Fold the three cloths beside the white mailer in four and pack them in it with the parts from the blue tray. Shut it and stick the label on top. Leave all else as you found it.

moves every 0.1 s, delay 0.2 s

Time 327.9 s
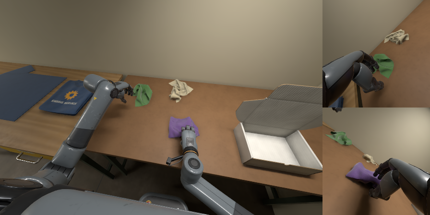C549 R530645324507585553512447584040t517519624i526575625m506575625r485575621e591614219 L449617376505599513461514409041t517482624i526425624m506424625r485425621e411610271 E509549

R499485493496495500500
R501482500493492500500
R502479502491490500500
R501476503491489500500e520489516
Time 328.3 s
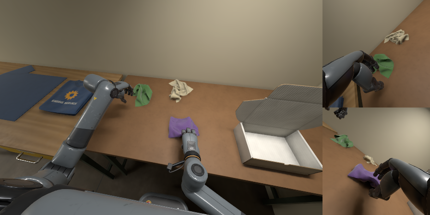C549 R529640320505587549508451587040t517519624i526575625m506575625r485575621e594612217 L449617376505599513461514409041t517482624i526425624m506424625r485425621e411610271 E509549

R500475503492489500500
R500477503493490500500
R500483503494493500500
R501490502
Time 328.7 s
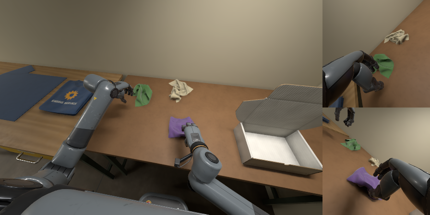C549 R529629321497593537491463593040t517519624i526575625m506575625r485575621e602607224 L449617376505599513461514409041t517482624i526425624m506424625r485425621e411610271 E509549

hold
R500500500500500500500
hold
hold
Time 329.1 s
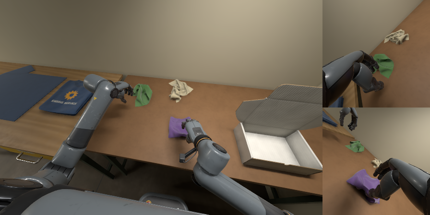C549 R529627321496594534489466593040t517519624i526575625m506575625r485575621e603606226 L449617376505599513461514409041t517482624i526425624m506424625r485425621e411610271 E509549

R504500500499500500500t500497500i500503500m500502500r500503500 L506500495t500503500i500497500m500498499r500497500
R507500499498500500500t500495500i500505500m500505500r500505500 L513500489499500500500t500505500i500495500m500495499r500495500
R511500499496500501500 L522499483498500499500m500496500
R514499500495500501500 L527499479498499499500
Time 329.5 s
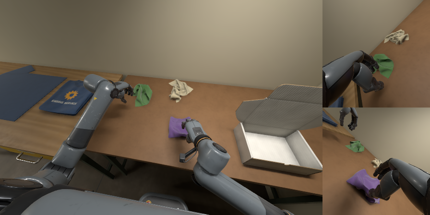C549 R531627321496594533488467594043t517517624i526576625m506576625r485577621e604605226 L450617374505599513461514409043t517483624i526423624m506423624r485423621e412611270 E509549

R515499501495501501500 L529500478498499499500
R515500501495501501500 L529500478498500499500
R514500502495500501500 L529500479498500499500
R512499502495500501500 L529500479498500499500
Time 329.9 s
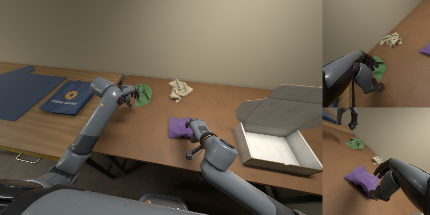C549 R537627321495597525490474596049t517514624i527579625m506580625r484580621e608601225 L463617365507599510462512408050t517486624i527420624m506420625r484420621e415614267 E509549

R510499503495501501500 L529499479498500500500
R509500503495501501500 L529499479497500500500
R509500503495500500500 L529501480
R508500503496500500500 L529502481498500499500
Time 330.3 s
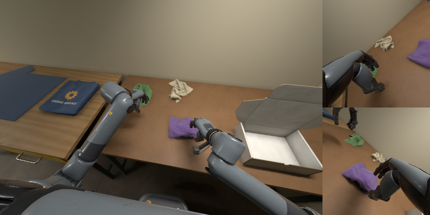C549 R541627322493598518491482598049t517514624i527580625m506580625r484580621e611598227 L476617355507600507463509408050t517487624i527420624m506420625r484420621e419616266 E509549

R507501504496500500500 L529505481497500500500
R507502505496500500500e506492509 L529507481
R506503506496500500500e505493509 L529510481498500500500
R506504506496500500500e503496508 L529512482497500500500
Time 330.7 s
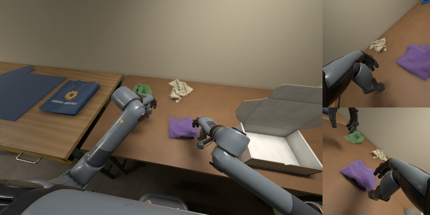C549 R544628323493599512490487599049t517514624i527580625m506580625r484580621e613595230 L487618348507600504463506407050t517487624i527420624m506420625r484420621e424618265 E509549

R506504507495500500500e501499508 L529514482
R505505508495499500500e501498509 L529516482498501501500
R504505508496499500500e501498510 L529518482497501500500
R503506507496500500500 L528517483497500500500
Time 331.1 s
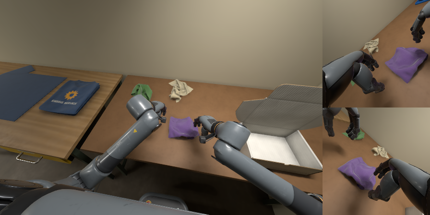C549 R547630326493600504490495599049t517514624i527580625m506580625r484580621e614594233 L501625339507600500463503407050t517487624i527420624m506420625r484420621e429620263 E509549

R502505506497500500500 L523515487
R501503505498500500500 L516510491
L508506495
L502502498
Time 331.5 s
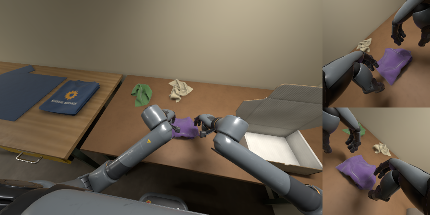C549 R548632329493600500489500599049t517514624i527580625m506580625r484580621e614594237 L511631333506600498463500407050t517487624i527420624m506420625r484420621e434621262 E509549

R500500500
hold
L500500500
hold
L500502500499502500500t500494500i500505500m500505500r500505500
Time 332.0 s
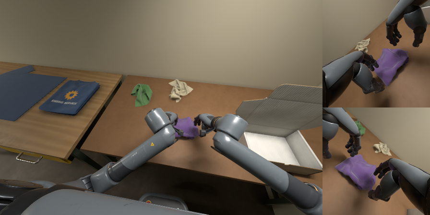C549 R548632329493600500490500599049t517514624i527580625m506580625r484580621e614594237 L512632333507600498463500407050t517487624i527420624m506420625r484420621e434621262 E509549

L501505501500505501500
L502510502501508501500t500494500i500505500m500505500r500505500
L504514502500512501500t500498500i500501500m500501500r500503500
L505516502500514501500t500492499i500504500m500502500
L505517503501515501500t500499500i500501500m500501500
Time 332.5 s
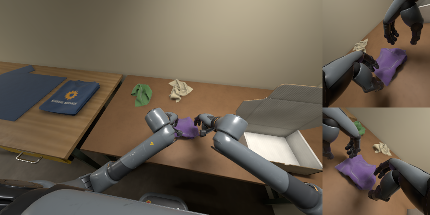C549 R548632329493600500490500599049t517514624i527580625m506580625r484580621e614594237 L513635333505600497454500411039t517481624i526425624m506425625r485425621e432621263 E509549

L504515502501513501500t500494499i500504500m500503499
L503512501500510501500t500503500i500500501m500501500
L502507501500506500500i500499500
L501503501i500499500
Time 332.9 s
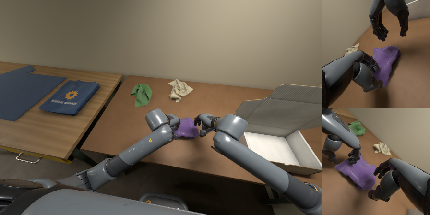C549 R548632329493600500490500599049t517514624i527580625m506580625r484580621e614594237 L515642335502600497436499423032t517476623i526428625m506428624r485426621e429619266 E509549

hold
L500500499500500500500
hold
L500504500
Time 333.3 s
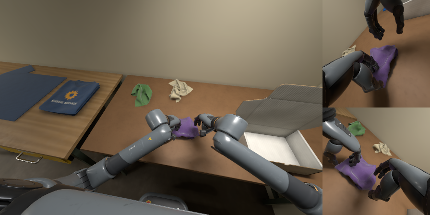C549 R548632329493600500490500599049t517514624i527580625m506580625r484580621e614594237 L515643335502600497434499425036t517479623i526427625m506427625r485426621e429619266 E509549

L500513500501500500500
L500515499
hold
L500502500
hold
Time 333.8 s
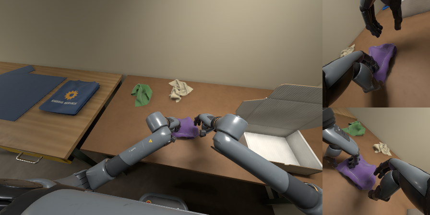C549 R548632329493600500490500599049t517514624i527580625m506580625r484580621e614594237 L515648335502600498434500425036t517480623i526427625m506427625r485426621e428619265 E509549

L500500500
hold
L500501500
L500502500
L500504500
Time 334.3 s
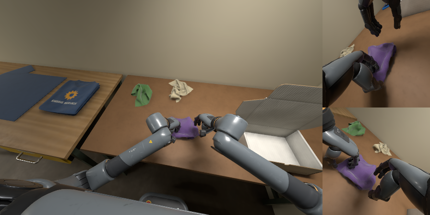C549 R548632329493600500490500599049t517514624i527580625m506580625r484580621e614594237 L515648335502600498434500425036t517480623i526427625m506427625r485426621e428619265 E509549

L500504500
L500504500
L500504500
L500505500
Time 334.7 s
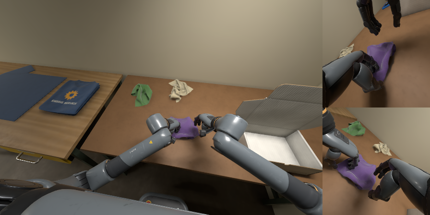C549 R548632329493600500490500599049t517514624i527580625m506580625r484580621e614594237 L515650335502600498434500425036t517480623i526427625m506427625r485426621e428620264 E509549

L500505500
L500500500500500500500m500499500
hold
hold
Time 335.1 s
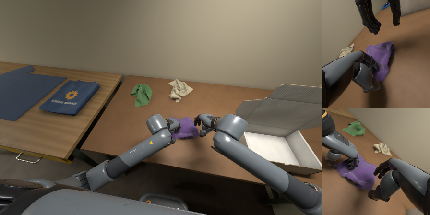C549 R548632329493600500490500599049t517514624i527580625m506580625r484580621e614594237 L515650335503600499434501425036t517480623i526427625m506427624r485426621e428620264 E509549

hold
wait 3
L499501500t500496500i500505500m500504500r500504500
L499502500
Lt500496500i500505500m500504500r500504500
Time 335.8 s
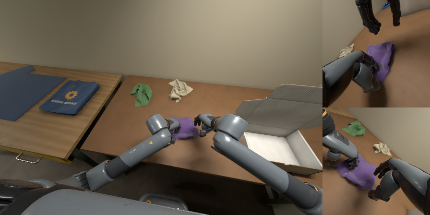C549 R548632329493600500490500599049t517514624i527580625m506580625r484580621e614594237 L515650335502600498434500425034t517479623i526428625m506428624r485427621e428620264 E509549

L500503499t500496501i499506500m500504501r500504500
Lm500504501r500504500
Lt500496500i499506500m500505500r500504500
L499504500t500494500i499507500m500505500r500504500
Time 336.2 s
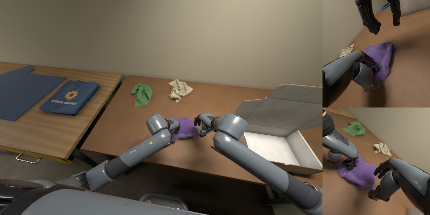C549 R548632329493600500490500599049t517514624i527580625m506580625r484580621e614594237 L515650335503600499434501425024t517475624i525434625m506433625r486433621e428620264 E509549

Lt500493500i499507500m500505500r500504500
Lt500493499i499508499m500505500r500504500
L499504499t500492499i499508499m500505500r500504500
Lt500493499i499507499m500505500r500504500
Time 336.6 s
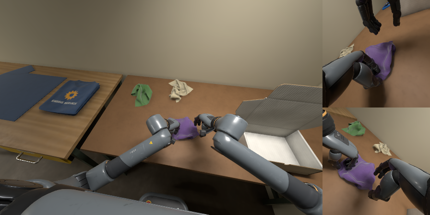C549 R548632329493600500490500599049t517514624i527580625m506580625r484580621e614594237 L515650335503600499434501425011t517468624i524442625m506439625r486438621e428620264 E509549

Li499507500m500505500r500504500
Lt500494500i499507499m500505500r500504500
Lt500494500i499507499m500505500r500504500
Lm500506500r500504500
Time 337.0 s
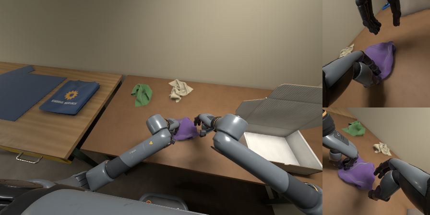C549 R548632329493600500490500599049t517514624i527580625m506580625r484580621e614594237 L515650335503600499434501425003t517465624i524447626m506444625r486443621e428620264 E509549

Lt500496498i500502499m500501499r500505500
L499504500t501483495i499509497m500505498r501507500
Lt503472489i499515494m500508496
L499503500t504465485i498518491m500510495
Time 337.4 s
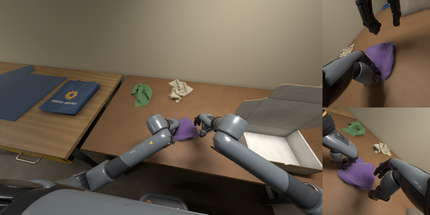C549 R548632329493600500490500599049t517514624i527580625m506580625r484580621e614594237 L515650335503600499434501425000t516464625i524450625m506446625r487450621e428620264 E509549

Lr500502500
Lm500508496
hold
hold
hold
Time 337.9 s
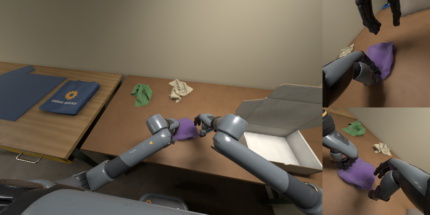C549 R548632329493600500490500599049t517514624i527580625m506580625r484580621e614594237 L515650335503600499434501425000t517463625i524448625m506447624r487452621e428620264 E509549

hold
L499504500
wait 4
L500503500
hold
hold
L499504500
hold
hold
L499498500499500499500
L498491500
L495482500499499498500
L493475500500498497500
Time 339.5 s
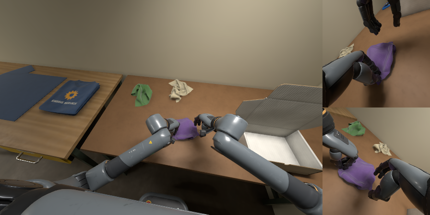C549 R548632329493600500490500599049t517514624i527580625m506580625r484580621e614594237 L515649335503600498434500425000t516463624i524448625m506447624r487452621e428620264 E509549

L491475500500497497500
L489479500499497497500
L488484500499498496500
L487487501499498496500
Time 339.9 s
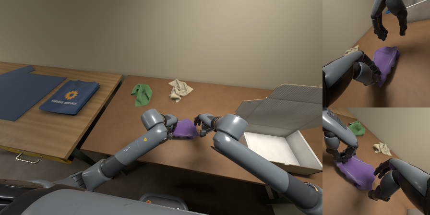C549 R548632329493600500490500599049t517514624i527580625m506580625r484580621e614594237 L511638335508600497437503422000t516462624i524448625m506447625r487452621e426619263 E509549

L484491501499498497500
L481493501499498497500
L478495501500497497500
L475496501500497497500
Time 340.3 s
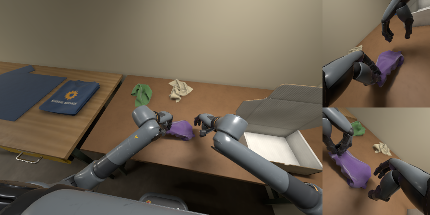C549 R548632329493600500490500599049t517514624i527580625m506580625r484580621e614594237 L503634335514599497440506420000t516462624i524448625m506447625r487452621e421619260 E509549

L475497502499498497500
L476499502499498497500
L478501502
L480503503500498500500
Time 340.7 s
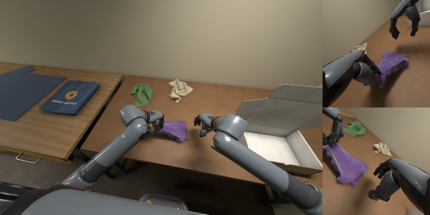C549 R548632329493600500490500599049t517514624i527580625m506580625r484580621e614594237 L493633336519598496444508418000t516462624i524448625m506447625r487452621e415617254 E509549

L481506503501498501500
L481510502
L481513502501499501500
L482516503
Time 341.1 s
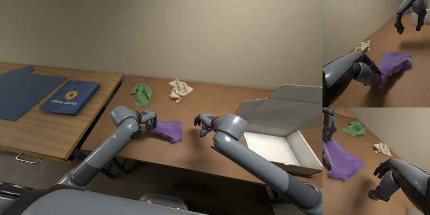C549 R548632329493600500490500599049t517514624i527580625m506580625r484580621e614594237 L485636337518598498445508417000t516462624i524448625m506447625r487452621e410615249 E509549

L483519502500499501500
L484520502500499501500
L488517502501499501500
L491513501
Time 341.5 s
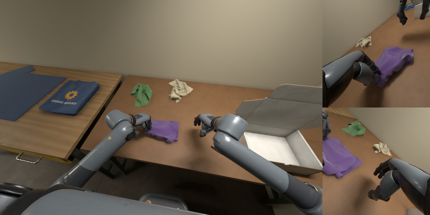C549 R548632329493600500490500599049t517514624i527580625m506580625r484580621e614594237 L478643338517599498446508416000t516462624i524448625m506447625r487452621e407614245 E509549

L495507500
hold
hold
R492500499500503500500t500504500i500497500m500497500r500497500
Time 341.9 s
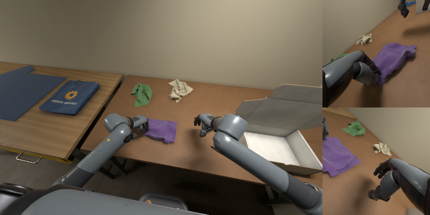C549 R548632329493600500490500599049t517514624i527580625m506580625r484580621e614594237 L476646338517599499446508416000t516462624i524448625m506447625r487452621e407613243 E509549

R483500498500506499500t500507500i500495500m500495500r500495500 L500500500
R474501497499508498500i500495500m500495500
R468503497499511498500t500505500i500495500m500495500r500495500
R468504497499512499500t500502500i500498500m500499500r500496500
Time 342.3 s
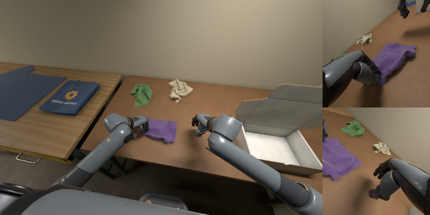C549 R540632328495600499499501600038t517520624i526575625m506575625r485575621e609599241 L476646338516599499446508416000t516462624i524448625m506447625r487452621e407613243 E509549

R469506497499512499500t501509498i500495499m500497499
R473507498499512498500t500501500i500499500m500499500
R475508499499512498500t500505499i500496499m500497499
R477509499499512498500t500496501i500501501m500499501
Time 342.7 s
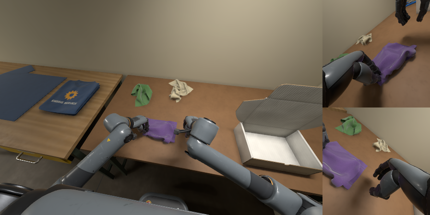C549 R528635327497600499518502598030t517525623i526571624m506572624r485572621e596608249 L476646338516599499446508416000t516462624i524448625m506447625r487452621e407613243 E509549

R479510500499512498500i500501500
R481512501500511499500
R484514501500509499500t500499500e481506509
R489515501499506499500e488503506
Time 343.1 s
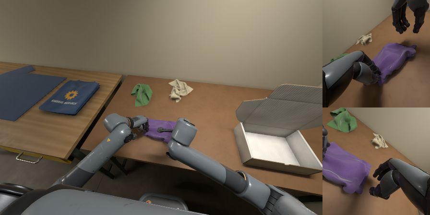C549 R520639327499600499533502594033t517522624i526571624m506572625r485572621e584614254 L476646338516599499446508416000t516462624i524448625m506447625r487452621e407613243 E509549

R493514501500503500500m500500499
R497509501500502500500
hold
hold
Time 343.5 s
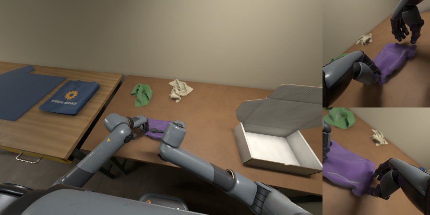C549 R516644328500600498539502592033t517522624i526572624m506571624r485572621e580615256 L476646338516599499446508416000t516462624i524448625m506447625r487452621e407613243 E509549

hold
R499508499500499501500
R498516499
R498513499
hold
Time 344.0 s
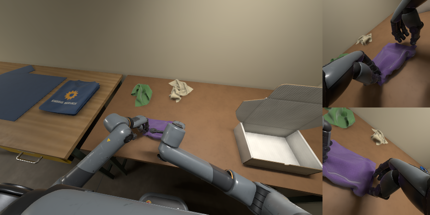C549 R516648327499600498539502592033t517522624i526572624m506571624r485572621e580615254 L476646338517599499446508416000t516462624i524448625m506447625r487452621e407613243 E509549

hold
hold
R500501500
R500503500
R500504500
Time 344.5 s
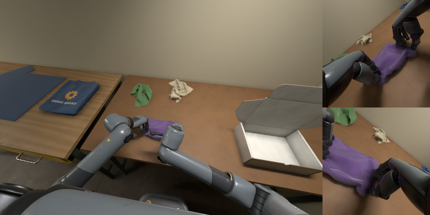C549 R516649327499600498539502592033t517522624i526572624m506571624r485572621e580615254 L476646338517599499446508416000t516462624i524448625m506447625r487452621e407613243 E509549

R500504500
R500504500
R501504500
R501505500
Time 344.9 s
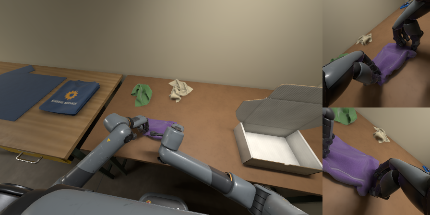C549 R516651327499600498539502592033t517522624i526572624m506571624r485572621e580615254 L476646338517599499446508416000t516462624i524448625m506447625r487452621e407613243 E509549

R500506500
R500500500i500501501
R500499499
hold
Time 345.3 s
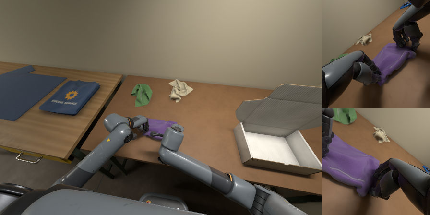C549 R516651328499600499539501592032t517522624i526571624m506571624r485572621e580616254 L476646338517599499446508416000t516462624i524448625m506447625r487452621e407613244 E509549

hold
R500501500500500500500
hold
Rt500504500i500496500m500497500r500496500
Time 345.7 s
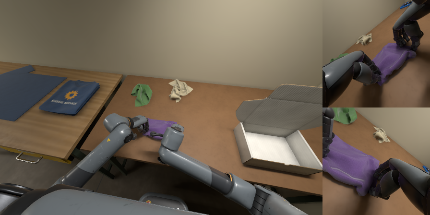C549 R516651327499600499539502592033t517522624i526571625m506571624r485572621e580615254 L476646338517599499446508416000t516462624i524448625m506447625r487452621e407613243 E509549

R500502500t500505500i499494500m500496500r500495500
Rr500495500
R500503499t500504500i499494500m500496501r500495500
Rt500504500i499494500m500496501r500495500
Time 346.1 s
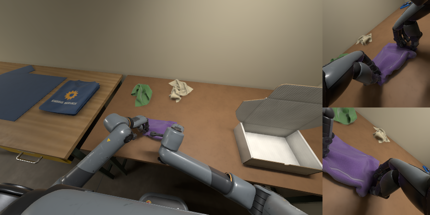C549 R516651328499600499539501592024t517527624i525567625m506568624r486567621e580615254 L476646338517599499446508416000t516462624i524448625m506447625r487452621e407613243 E509549

Ri499494500m500495500r500495500
R500504499t500504500i499493499m500494499r500495500
Rt500504500i499493499m500494500r500495500
Rt500504500i499493499m500495500r500495500
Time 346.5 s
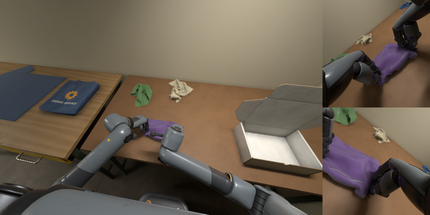C549 R516651328499600499539501592014t517531624i525561625m506561624r486560621e580616254 L476646338517599499446508416000t516462624i524448625m506447625r487452621e407613243 E509549

R500503499t500505500m500495500r500495500
Rt500505500i500495500m500495500r500495500
Rt500506500i500495500m500495500r500495500
Rt500506500i499494500m500495500r500495500
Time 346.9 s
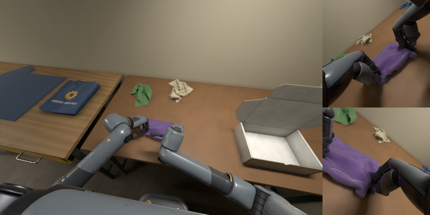C549 R516651328499600499539501592005t517534624i524556625m506556625r487555621e580616254 L476646338517599499446508416000t516462624i524448625m506447625r487452621e407613243 E509549

Rt500507500i499493499m500495500r500495500
Rt500508499m500494499r500496500
Rt500509499m500496500
Rt501513496i499492497m500497498
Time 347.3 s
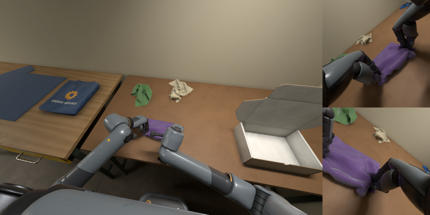C549 R516651328498600499539502592000t516538625i524552625m506549625r487549621e580616254 L476646338517599499446508416000t516462624i524448625m506447625r487452621e407613243 E509549

Rt503523491i499486494m500495497
Rt505531485i498482491m500491495
R501503500t505530485
hold
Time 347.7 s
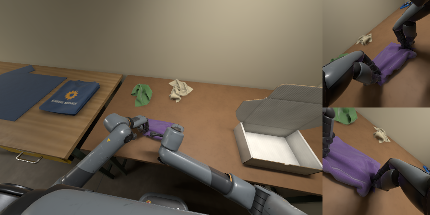C549 R515651328498600499539502592000t515544623i524549624m506549625r487548621e580616254 L476646338517599499446508416000t516462624i524448625m506447625r487452621e407613243 E509549

Rt506528486
R501504500
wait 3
R501503499
hold
hold
R501504500
hold
hold
R501503500
hold
